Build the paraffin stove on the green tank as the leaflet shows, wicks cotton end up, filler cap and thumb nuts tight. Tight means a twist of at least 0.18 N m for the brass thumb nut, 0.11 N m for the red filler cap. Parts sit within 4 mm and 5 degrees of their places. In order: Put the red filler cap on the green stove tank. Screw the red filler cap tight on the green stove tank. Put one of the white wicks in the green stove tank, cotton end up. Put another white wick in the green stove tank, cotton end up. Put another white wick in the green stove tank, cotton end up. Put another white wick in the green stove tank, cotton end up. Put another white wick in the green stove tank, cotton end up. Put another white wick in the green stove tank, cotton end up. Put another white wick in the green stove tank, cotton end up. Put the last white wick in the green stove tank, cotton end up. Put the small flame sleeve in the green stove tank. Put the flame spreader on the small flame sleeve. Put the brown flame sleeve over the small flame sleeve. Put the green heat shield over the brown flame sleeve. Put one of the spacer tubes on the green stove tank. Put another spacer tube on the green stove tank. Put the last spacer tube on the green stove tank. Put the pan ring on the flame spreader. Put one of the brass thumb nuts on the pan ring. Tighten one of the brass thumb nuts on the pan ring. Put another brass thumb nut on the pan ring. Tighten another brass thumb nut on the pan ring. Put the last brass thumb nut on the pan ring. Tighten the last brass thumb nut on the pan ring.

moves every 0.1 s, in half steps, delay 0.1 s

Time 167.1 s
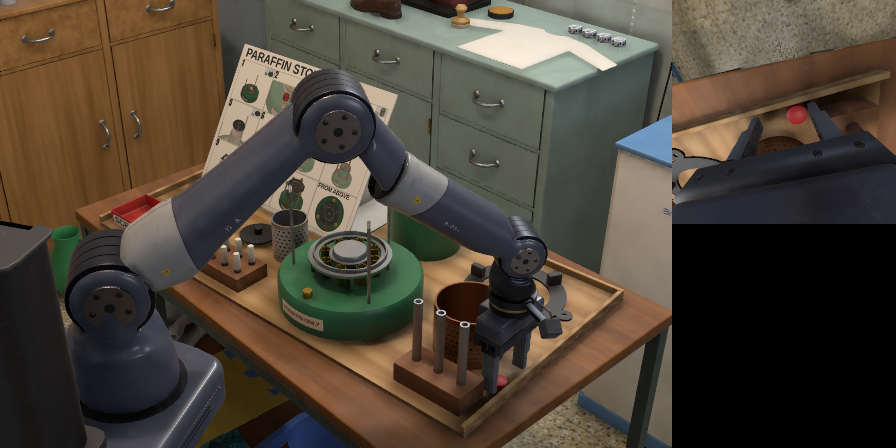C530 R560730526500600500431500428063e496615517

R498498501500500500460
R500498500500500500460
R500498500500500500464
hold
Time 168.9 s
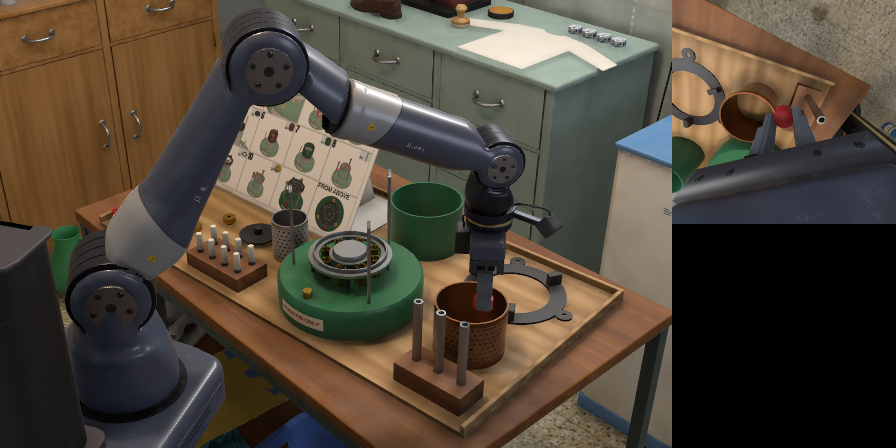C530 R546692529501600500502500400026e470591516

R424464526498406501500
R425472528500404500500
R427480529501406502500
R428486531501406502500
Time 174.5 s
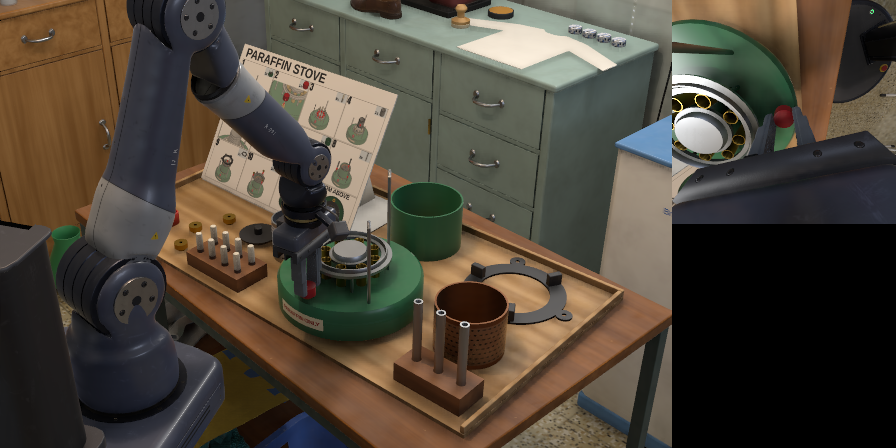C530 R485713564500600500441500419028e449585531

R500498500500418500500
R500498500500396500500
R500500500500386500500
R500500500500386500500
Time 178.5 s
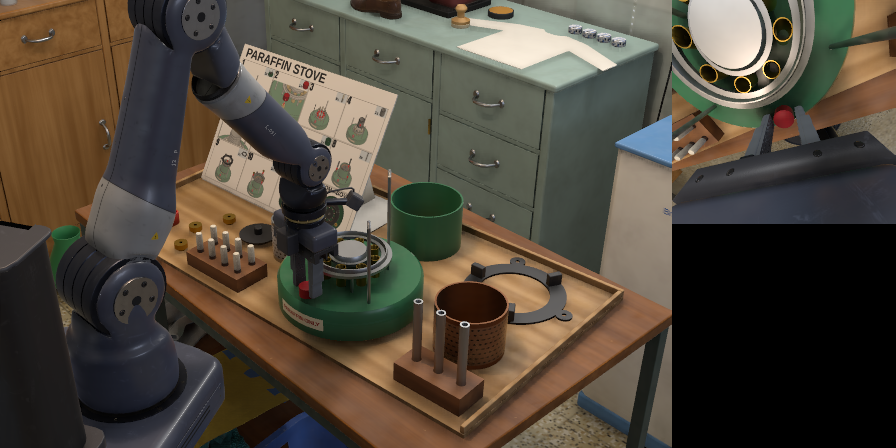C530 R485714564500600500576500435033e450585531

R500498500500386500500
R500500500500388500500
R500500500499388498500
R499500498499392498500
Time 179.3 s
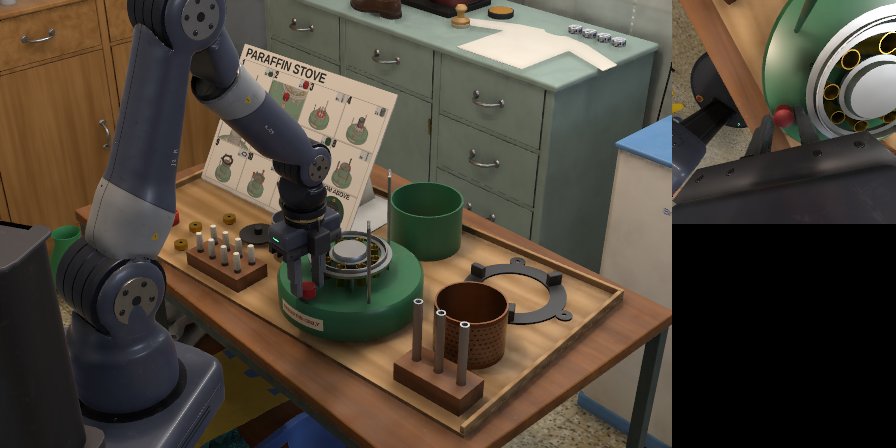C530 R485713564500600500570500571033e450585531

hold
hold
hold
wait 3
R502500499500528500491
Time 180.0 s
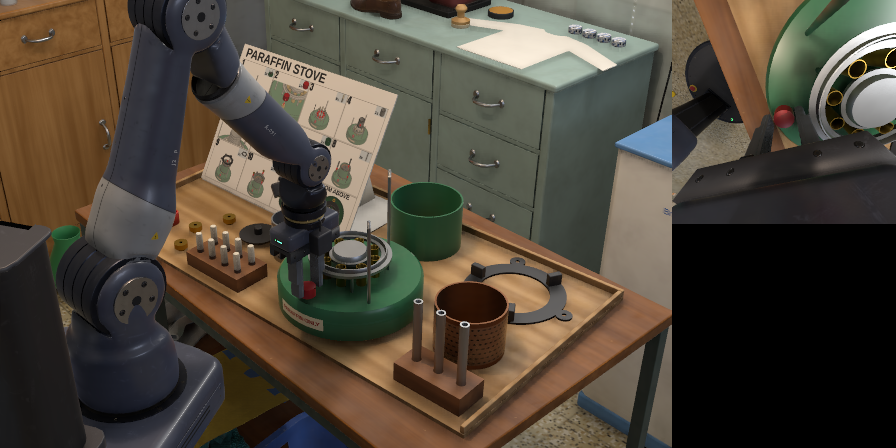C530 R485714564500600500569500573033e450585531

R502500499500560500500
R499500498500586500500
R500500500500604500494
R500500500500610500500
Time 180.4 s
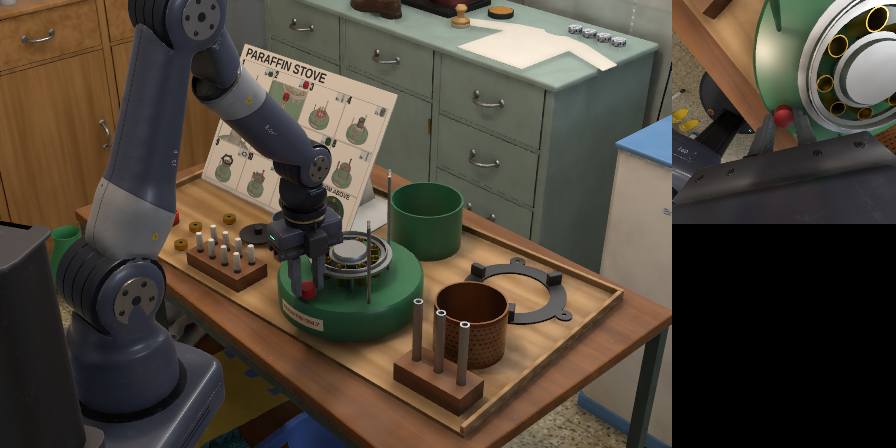C530 R485714564500600500595500530028e450585532

R500500500500612500500
R502500499500614500500
R502500499500612500500
R502500499500614500500
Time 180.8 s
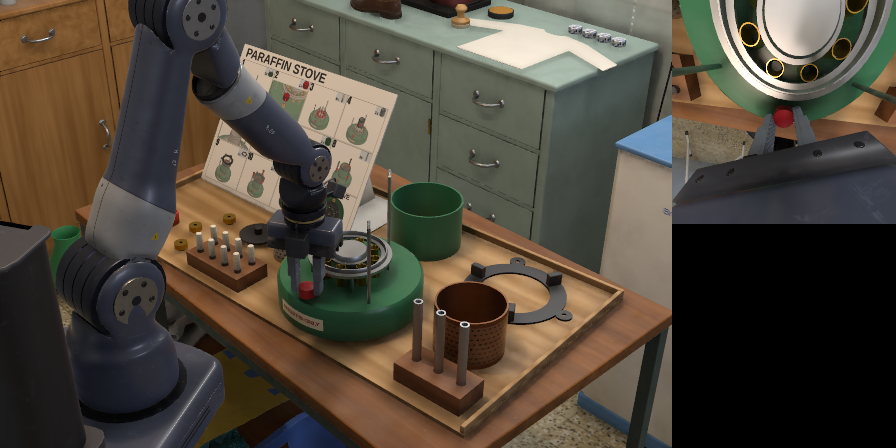C530 R485714564500600499585500448028e450585532

R502500499499614498500
R502500499499612498500
R502500499502612499500
R502500499500612500500
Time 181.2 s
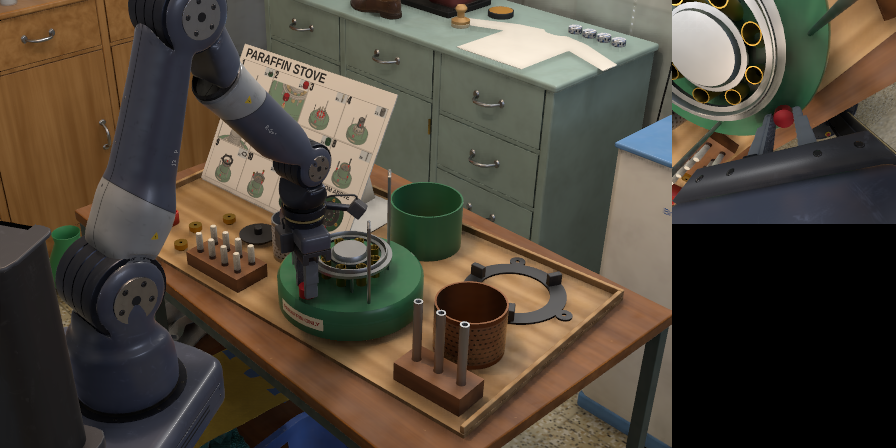C530 R484714564500600500515500401028e450585532

R502500499499608498500
R502500499499594498500
R502500499500568500514
R501498497500512500505
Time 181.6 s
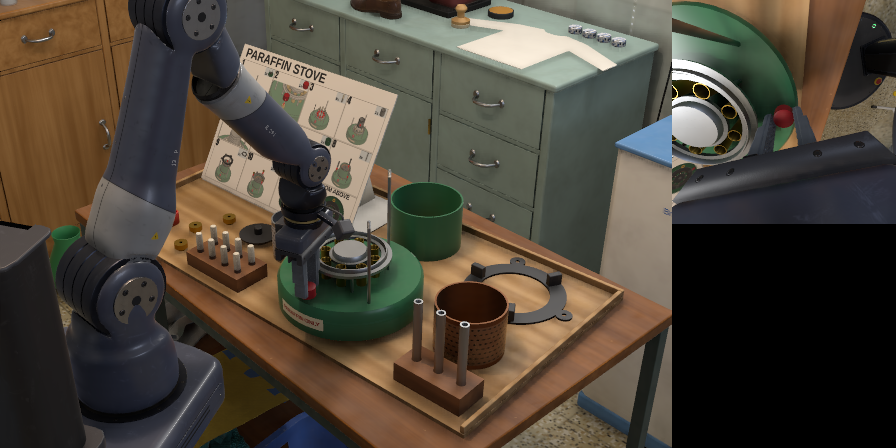C530 R484714564500600499444499417028e450585532

R501498497500456500500
R499500498500416500500
R500500500500396500500
R500500500500388500500
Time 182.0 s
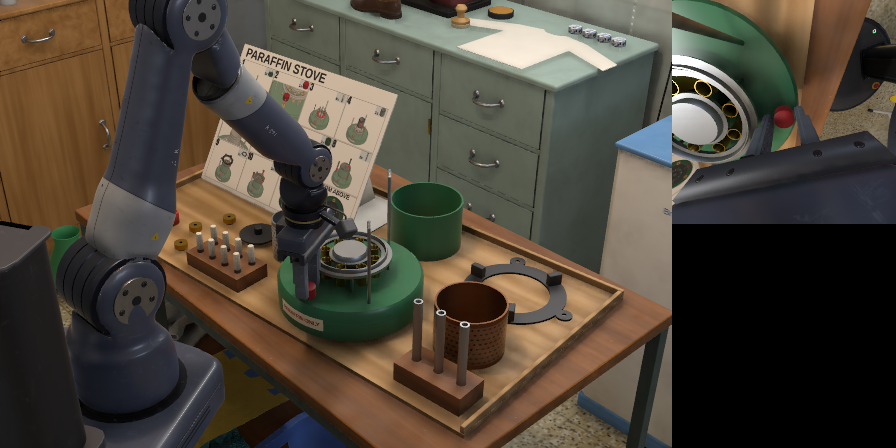C530 R485714564500600500480500402033e450585532

R500500500500388500500
R499500498500386500500
R499500498500388500500
R500498500500388500500
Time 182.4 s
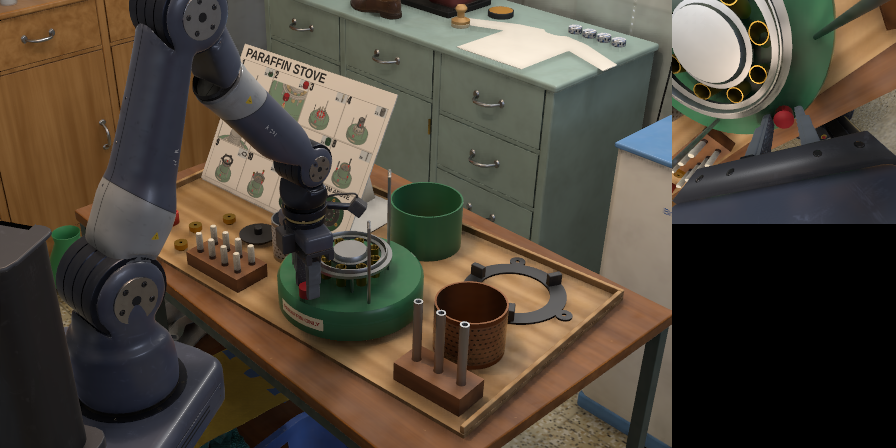C530 R485714564500600500552500415033e450585532

R500498500500386500500
R500500500500386500500
R499500498500388500500
R499500498500388500500
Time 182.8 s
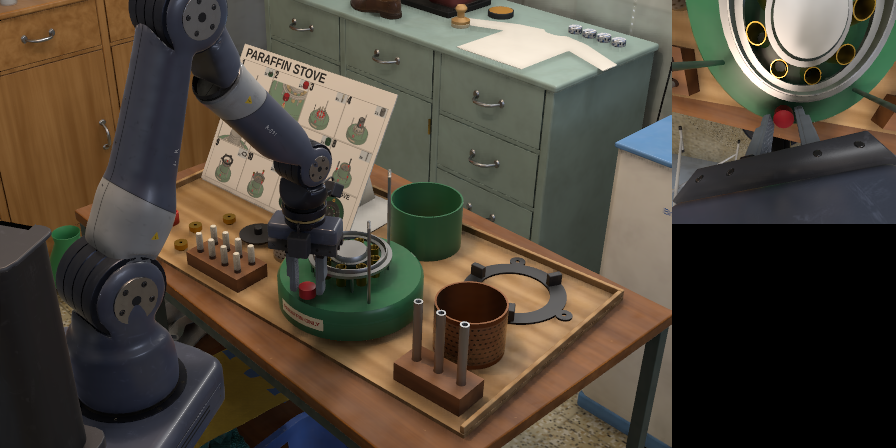C530 R485714564500600500599500484033e450585532

R499498498500392500500
R500500500500406500500
R500500500500432500491
R500500500500488500500
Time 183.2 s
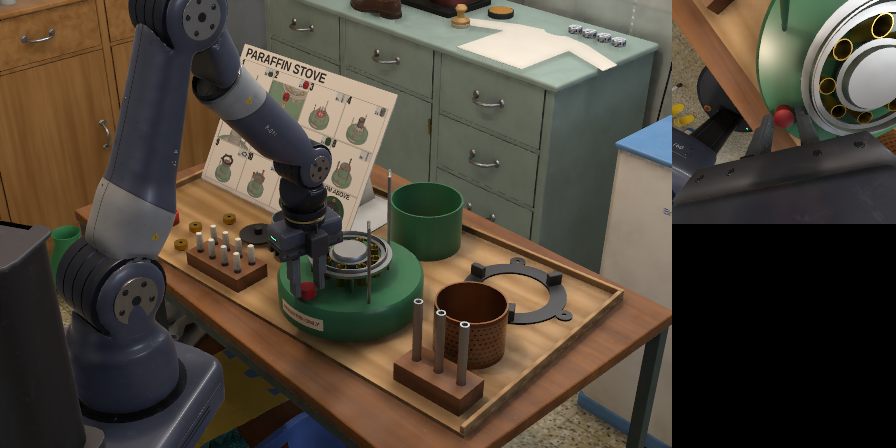C530 R485714564500600500581500559033e450585532

R500498500500544500500
R500498500500584500500
R500498500500604500495
R500498500500612500500
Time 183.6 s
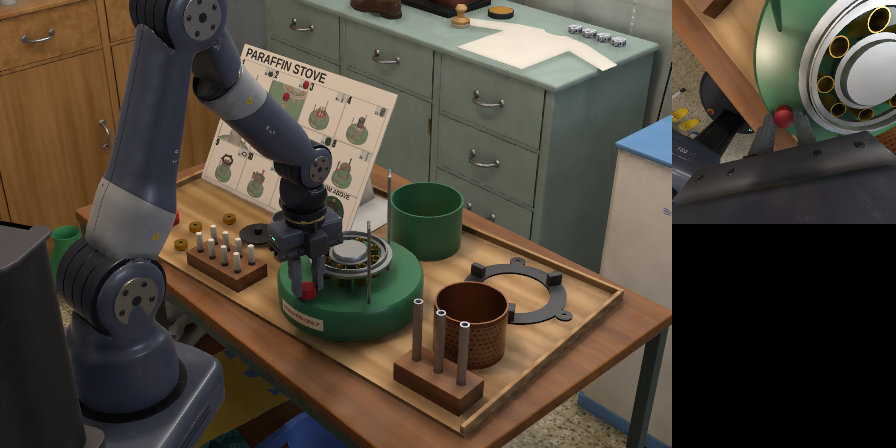C530 R485714564500600500595500531028e450586532

R500498500500614500500
R502498499500614500500
R502498499500612500500
R502498499500612500500
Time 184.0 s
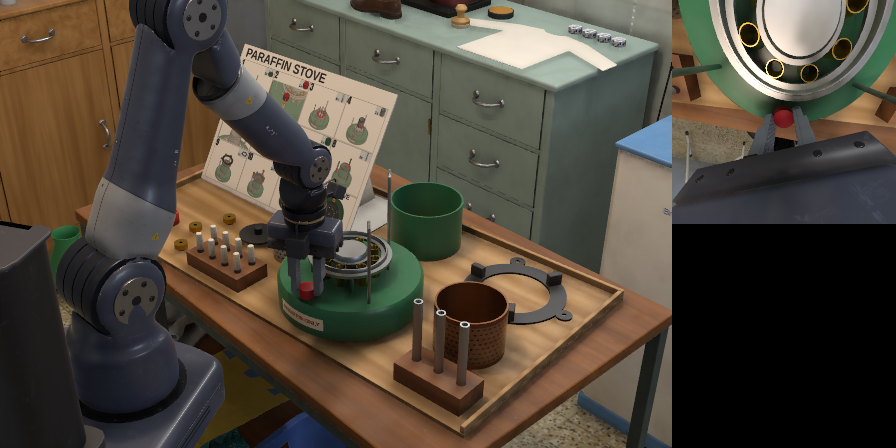C530 R485714564500600500590500457028e450586532

R502498499499612498500
R502498499499612498500
R502498499502614499500
R502498499502614499500
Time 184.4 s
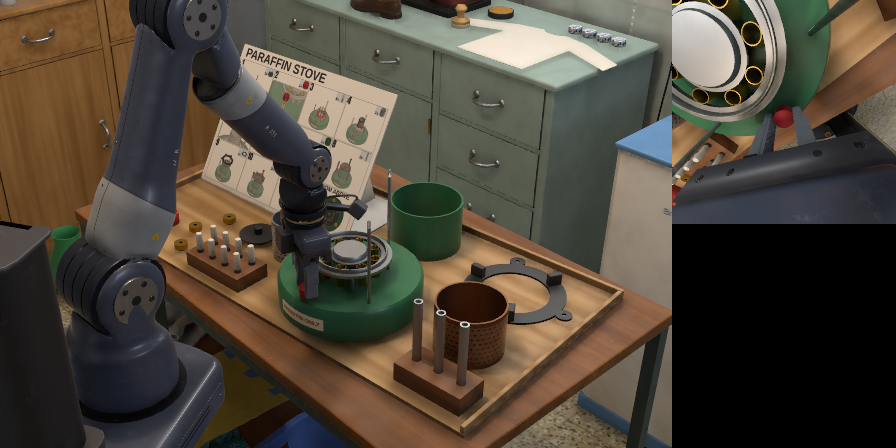C530 R485714564500600499516500401028e450586532

R502500499500610500500
R502498499500592500500
R502498499499568498515
R502498499499512498506
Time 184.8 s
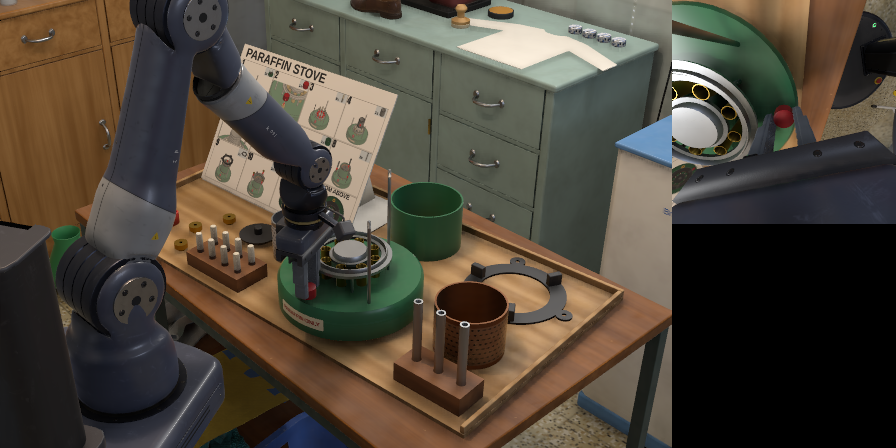C530 R485714564500600500449500414028e450586532

R499500498500456500500
R499500498500418500500
R499500498500396500500
R499500498500388500500
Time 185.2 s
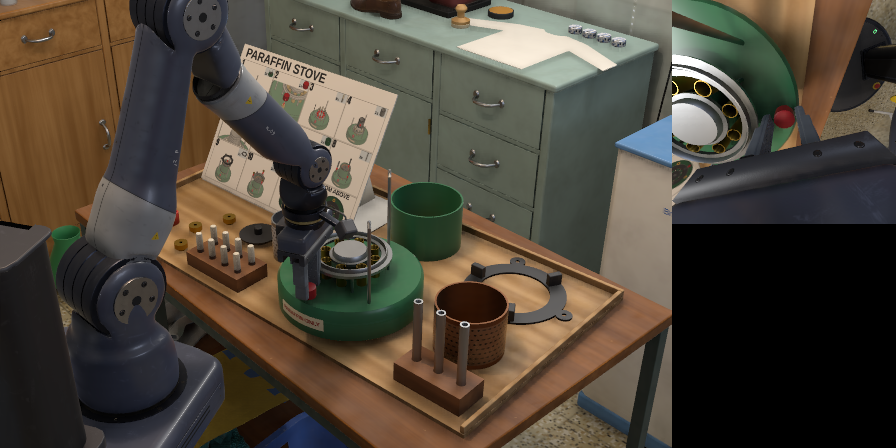C530 R485714564500600500469500405034e450586532

R499500498500388500500
R500500500500386500500
R500498500500386500500
R500498500500390500500
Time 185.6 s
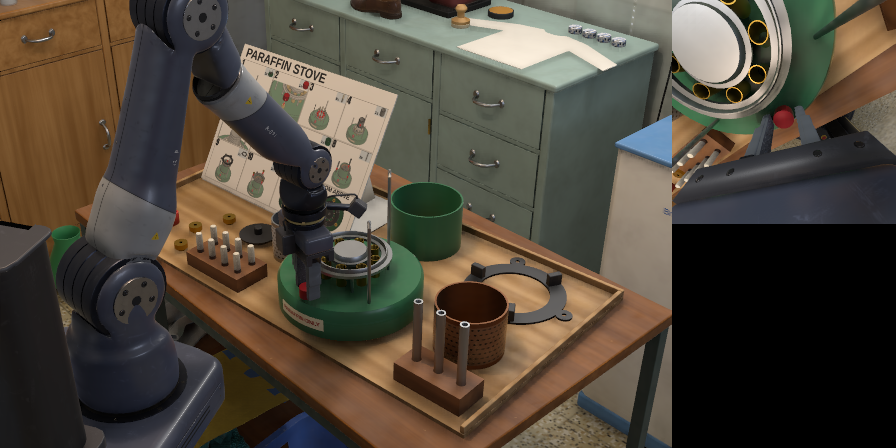C530 R485714564500600500552500415034e450586532

R499500498500388500500
R499500498499388498500
R499500498499386498500
R500498500500388500500
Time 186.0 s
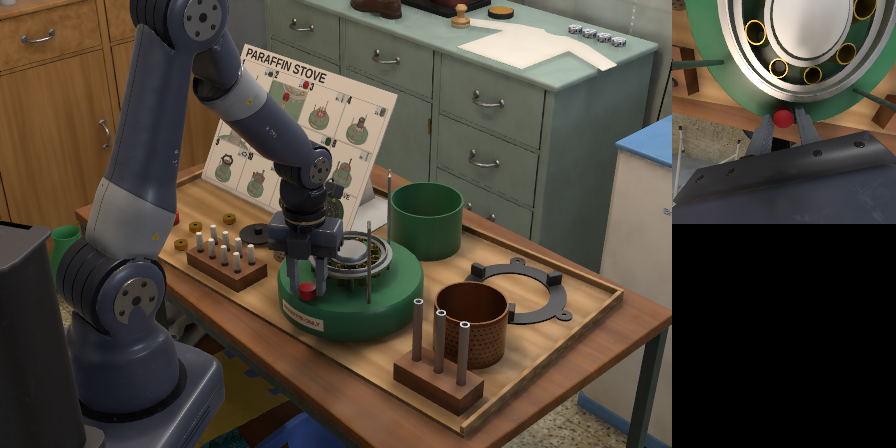C530 R485714564500600500599500484034e450585532

R500500500500392500500
R500500500500406500500
R499500498500428500500
R499498498500460500500
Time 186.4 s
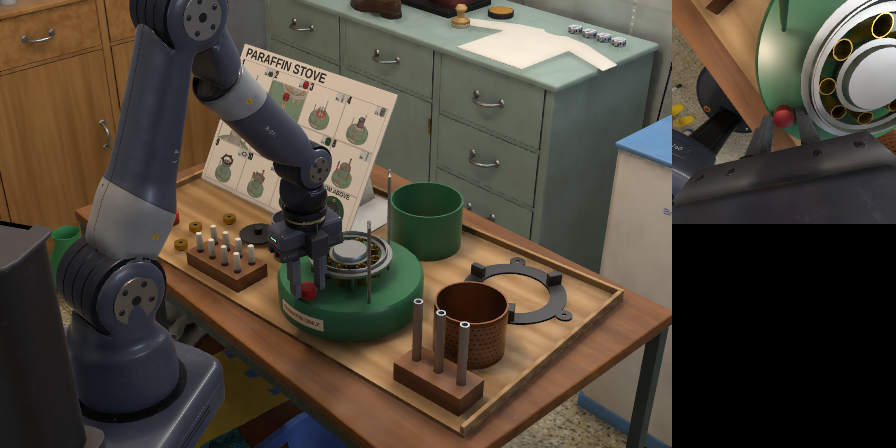C530 R485714564500600500581500559034e450586532

hold
R500500500
hold
R500500500500504500491
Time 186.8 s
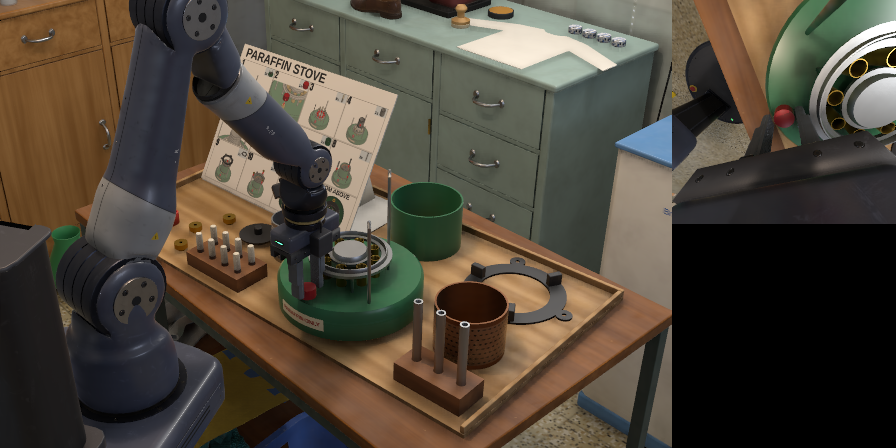C530 R485714564500600500569500573034e450585532

R500498500500528500500
R500498500500558500500
R500500500500586500495
R500500500500604500500
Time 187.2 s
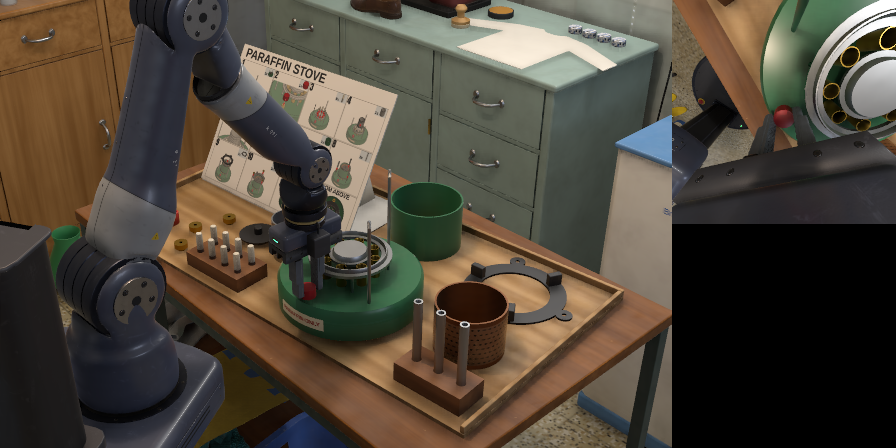C530 R485714564500600500583500556027e450586532

R500500500500610500500
R500500500500610500500
R500500500500614500500
R500500500500612500500
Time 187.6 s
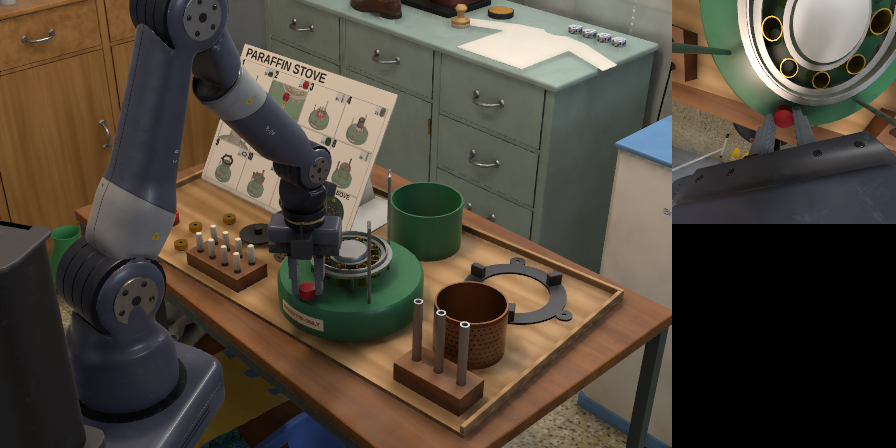C530 R485714564500600500597500477027e450586532

R500500500500612500500
R500500500500614500500
R502500499500612500500
R502498499500612500500
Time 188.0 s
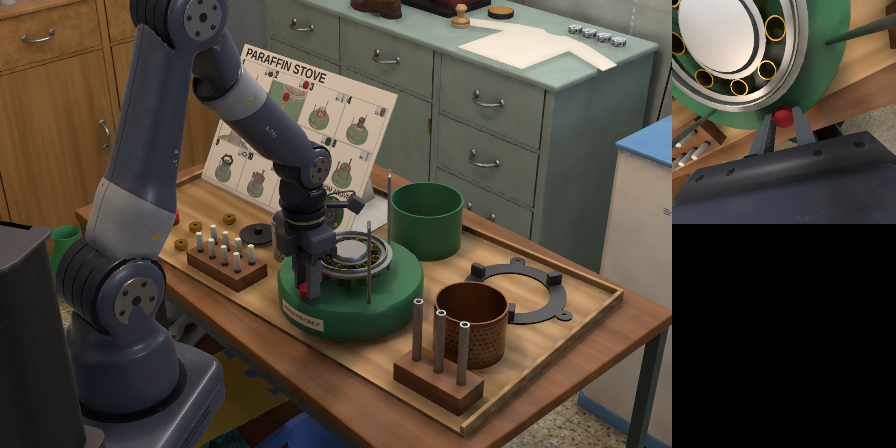C530 R485714564500600500546500411027e450586532

R502498499500612500500
R502498499500610500500
R502498499499596498500
R502498499499568498514
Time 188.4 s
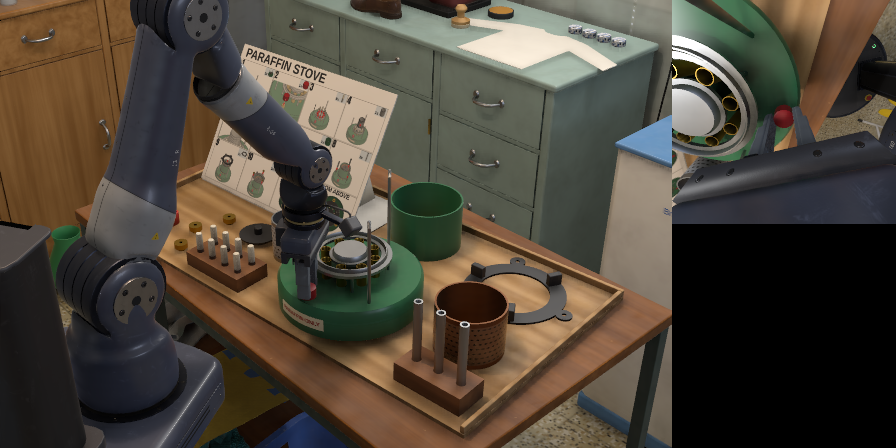C530 R485714564499600500464499407027e450586532

R502498499500510500506
R499500498500454500500
R499500498500418500500
R499500498500398500500
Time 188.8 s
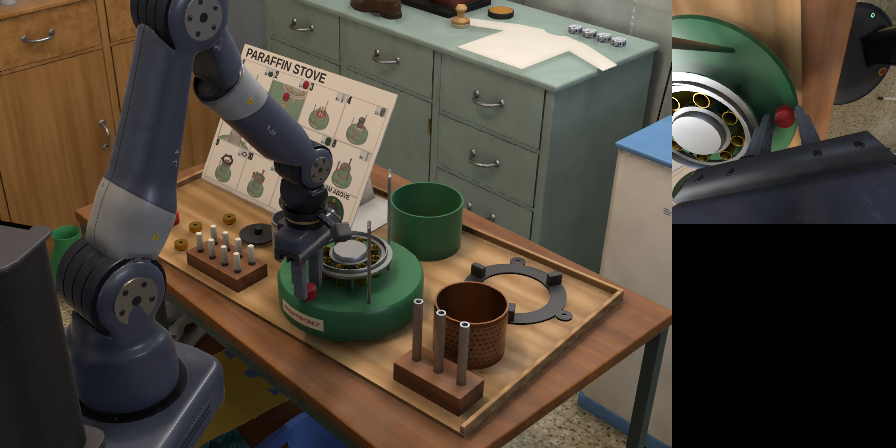C530 R485714564500600500453500412033e450586532

R499500498500390500500
R500500500500386500500
R500498500500388500500
R499498498500388500500
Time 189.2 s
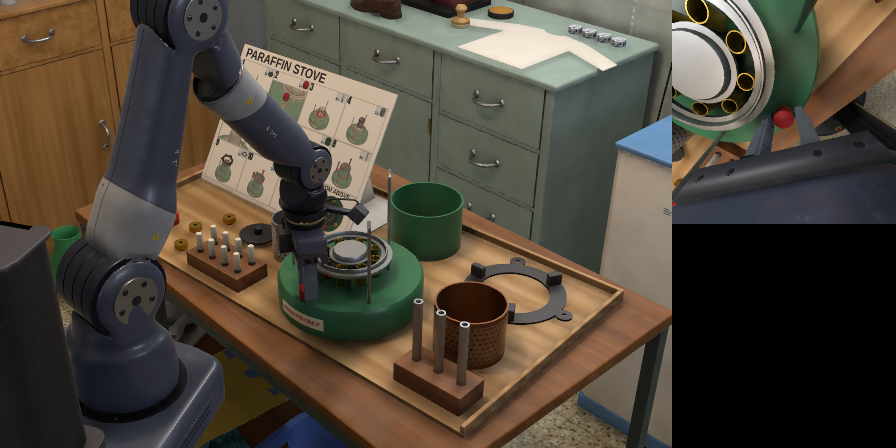C530 R485714564500600500533500405033e450586532

R499500498500386500500
R500500500500386500500
R500500500500386500500
R500500500500388500500
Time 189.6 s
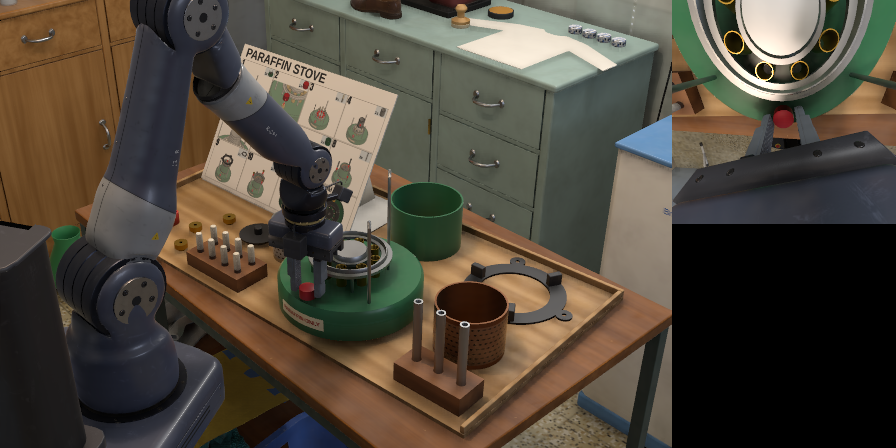C530 R485714564500600500593500463033e450586532

R499500498500388500500
R499498498500390500500
R500498500500408500500
R500500500499432498491
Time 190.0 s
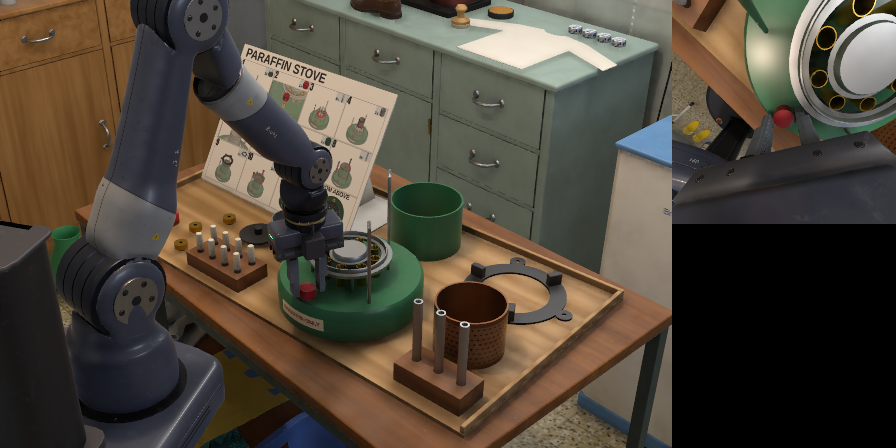C530 R485714564500600500589500545033e450586532

R499500498499486498500
R500500500500544500500
R500500500500584500500
R500500500500604500495
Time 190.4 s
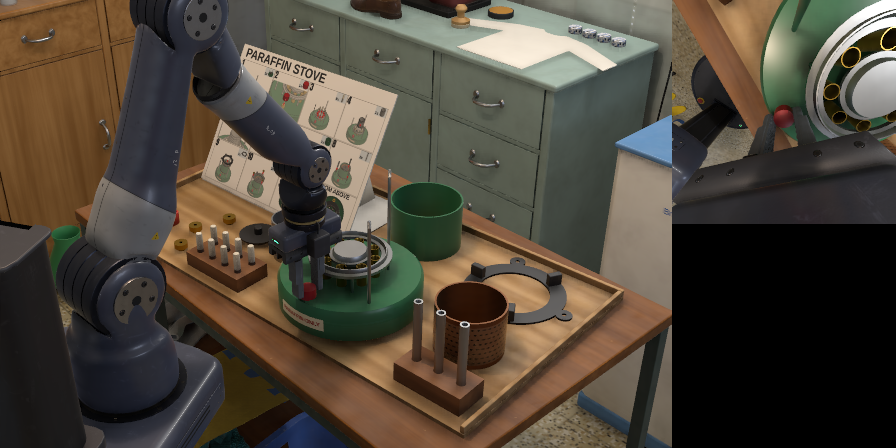C530 R485714564500600499587500549028e450586532

R500500500502612499500
R500500500502614499500
R500500500500614500500
R500500500500614500500
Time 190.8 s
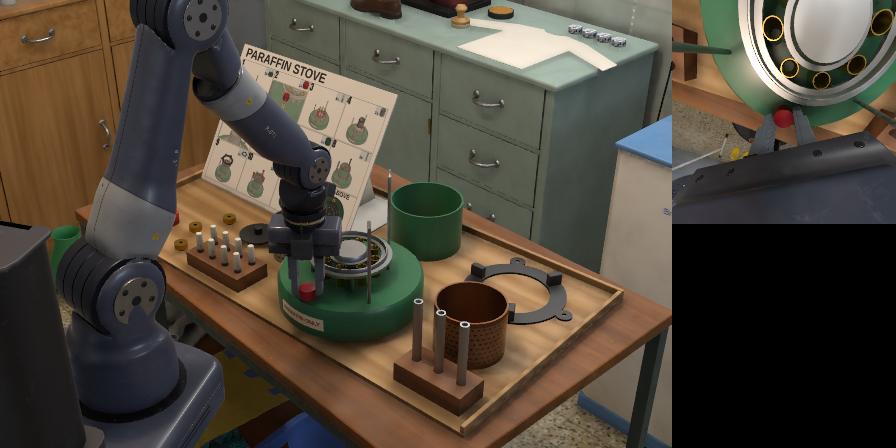C530 R485714564500600500597500478028e450586532

R500500500500612500500
R500500500500612500500
R500500500500612500500
R500500500500612500500
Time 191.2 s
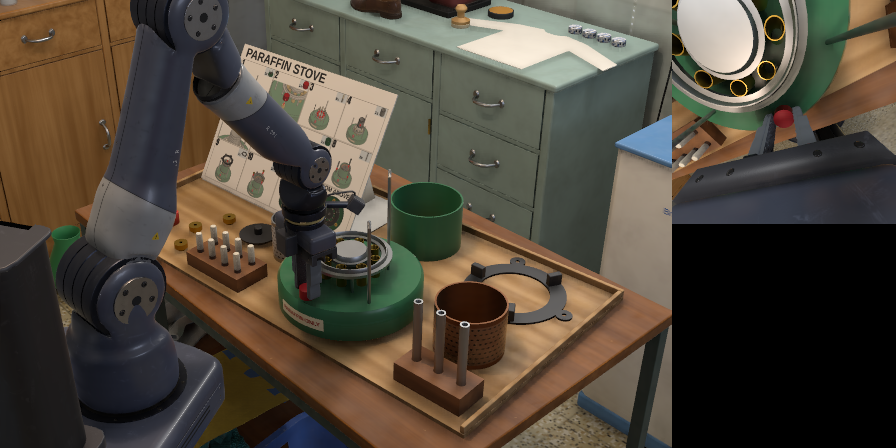C530 R485715564500600499536499407028e450586532

R502500499502612499500
R502500499502608499500
R502500499500594500500
R500500500500566500514
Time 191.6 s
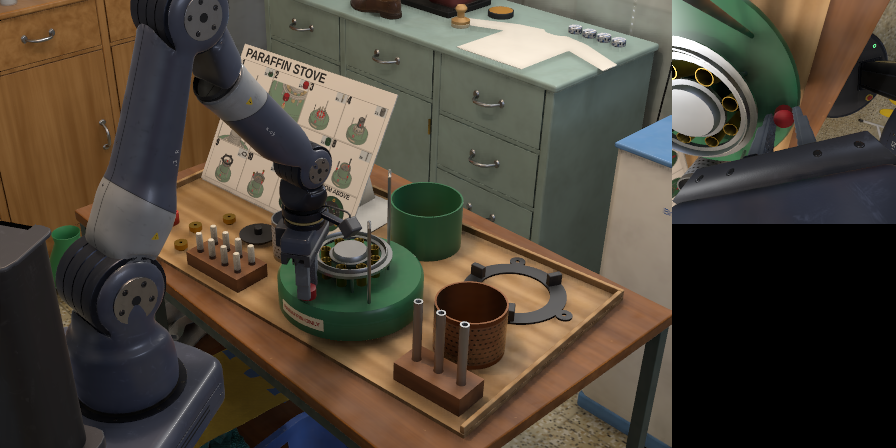C530 R485715564500600500464500407028e450586532

R500500500499512498506
R500500500499456498500
R499500498500418500500
R499498498500396500500
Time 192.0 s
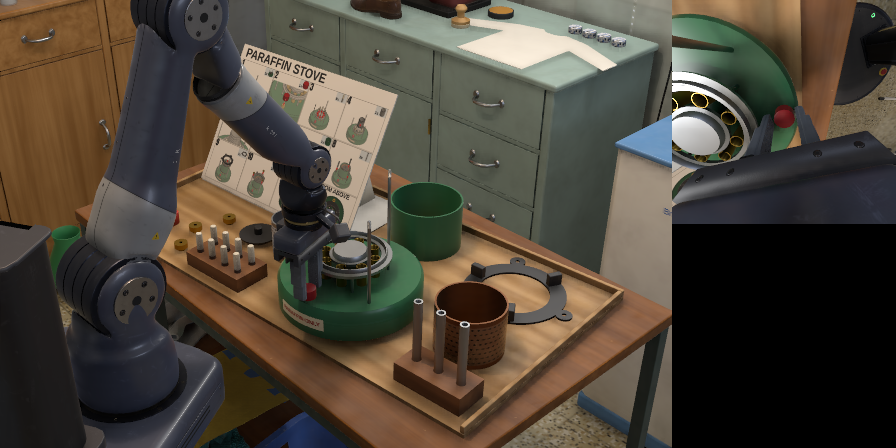C530 R485715564500600499453500412034e450586532

R499498498500388500500
R500500500500388500500
R500500500500388500500
R500500500500388500500
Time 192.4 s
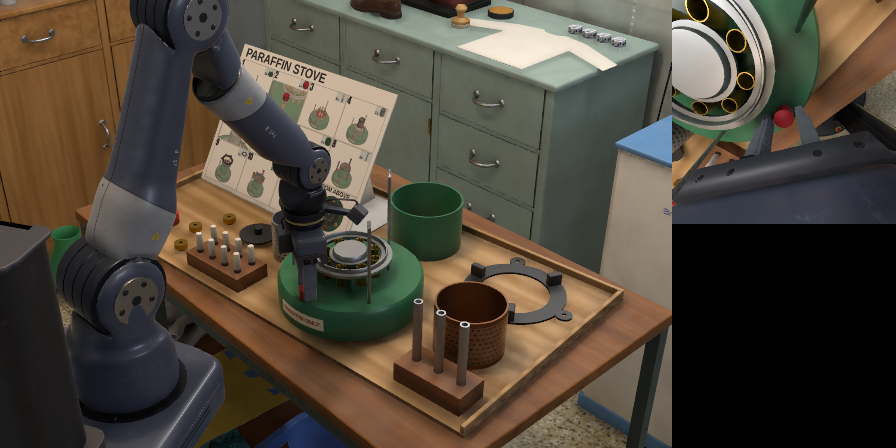C530 R485715564500600500533500405034e450586532

R499498498500388500500
R501498497500386500500
R499500498498386501500
R500500500498388501500
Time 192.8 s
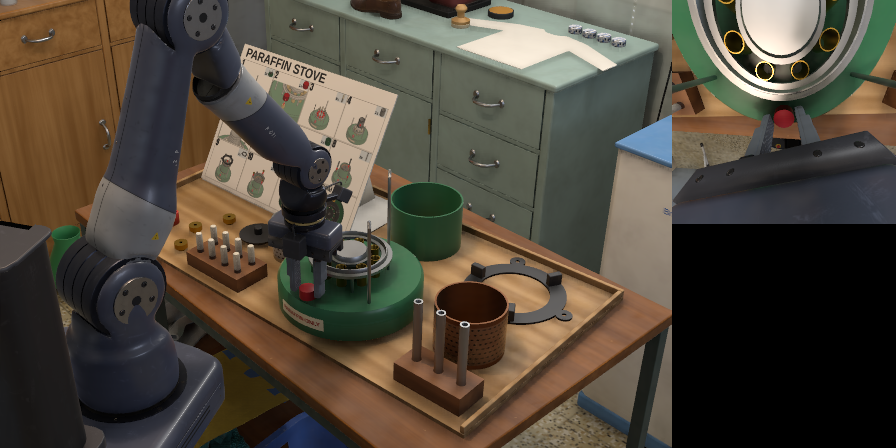C530 R485714564500600500596500473034e450586532

R500500500500386500500
R500500500500390500500
R499500498500406500500
R499500498500430500500
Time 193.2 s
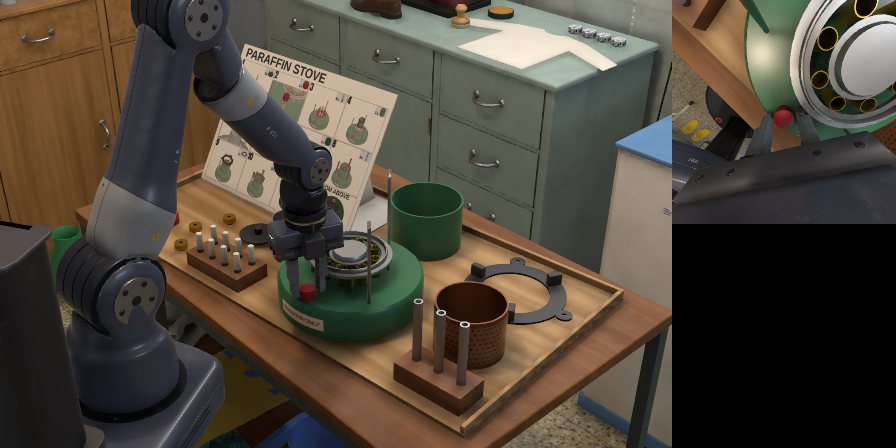C530 R485715564500600499589500546034e450586532

R500498500500460500500
R500498500
hold
hold
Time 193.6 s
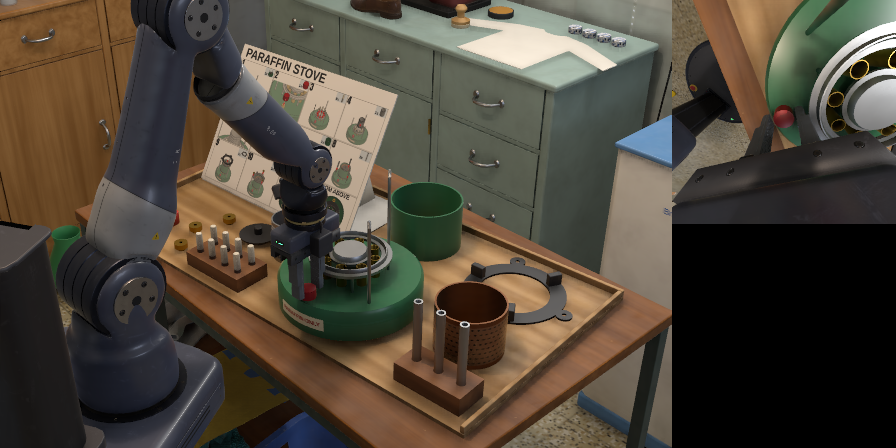C530 R485715564500600499569501573034e450586532

R500500500502526499490
R500500500502554499500
R499500498500562500500
R500500500500562500500
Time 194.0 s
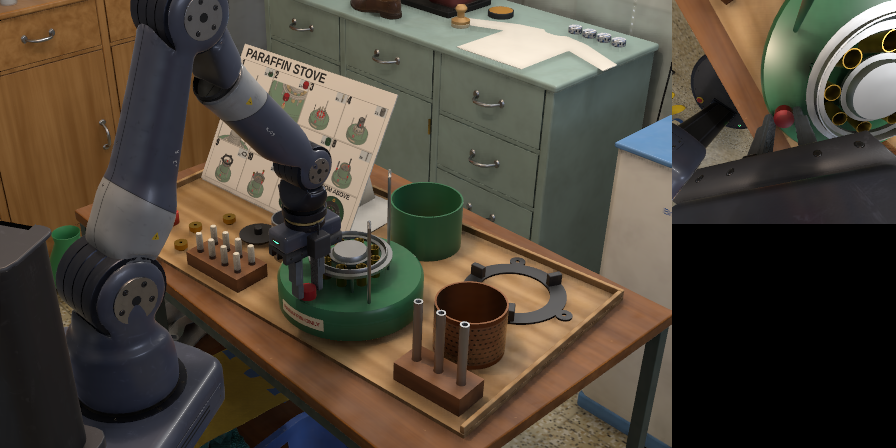C530 R485715564500600500585500553028e450586532

R500500500500564500500
R500500500500564500493
R500500500500562500504
R500500500500492500500
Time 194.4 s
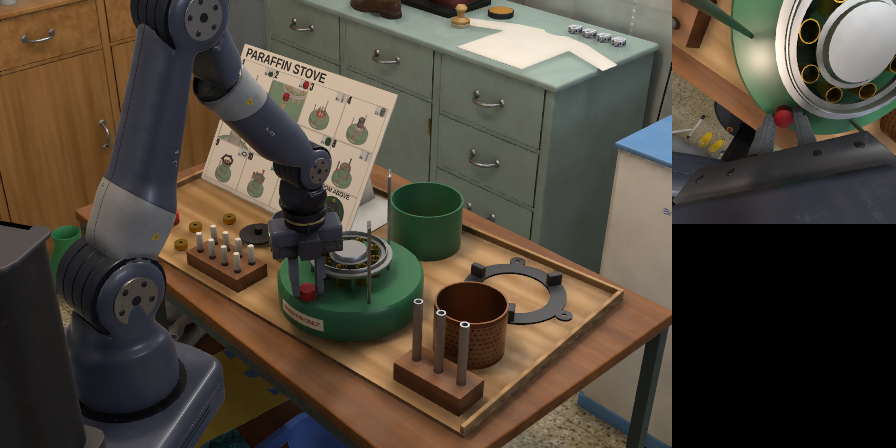C530 R485715564500600500600500508028e450586532

hold
hold
hold
hold
